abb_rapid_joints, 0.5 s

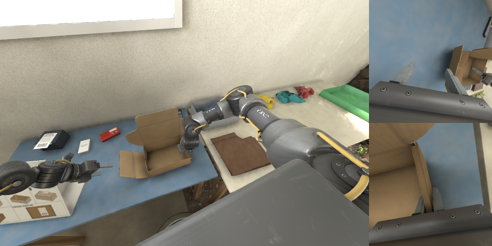R joints 75 27 -114 105 -59 -38 -13, 490 -198 829, 31 -2 -95, -6 -100 0, 12. L joints 81 52 -116 106 -27 -4 -44, 512 244 901, 24 -50 -83, -6 -87 50, 75. Torso joints 825. Base. Camera 123 -31 1520, 62 -27 -74, -40 -92 0
T_ROB_R: MoveAbsJ [75.3,27.0,-114.3,104.7,-58.8,-38.1,-12.7], vmax, fine, tool0;
T_ROB_R: g_MoveTo 12.3;
T_ROB_L: MoveAbsJ [81.5,52.4,-115.7,105.7,-27.2,-4.1,-43.7], vmax, fine, tool0;
T_ROB_L: g_MoveTo 75.3;
Set_torso [825.3];
Set_base [0.0,0.0,0.0];

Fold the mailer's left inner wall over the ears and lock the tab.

T_ROB_R: MoveAbsJ [74.2,26.9,-114.6,103.3,-57.1,-38.5,-14.4], vmax, fine, tool0;
T_ROB_L: MoveAbsJ [80.1,46.3,-116.2,106.6,-25.8,-10.3,-39.2], vmax, fine, tool0;
Set_base [-0.1,0.0,0.0];
